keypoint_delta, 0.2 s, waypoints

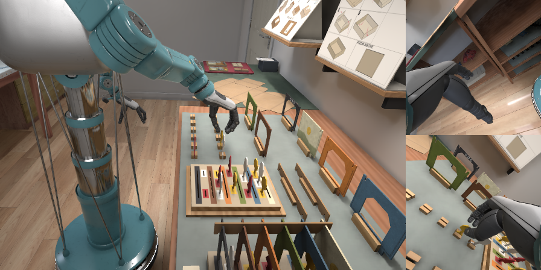R 86 391 749, 6 100 0, 100 -6 5, 14, tips 15 32 124, 21 62 125, 4 61 125. L -327 599 1178, -1 100 0, -98 -1 -21, 96, tips 15 12 123, 21 -106 124, 4 -106 125. Base. Camera 1317, 3 49 87, 100 -5 0

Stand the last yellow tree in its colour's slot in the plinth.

R500512499500501501500501501t500501500i500500500m500500500 L500500500 B500500500
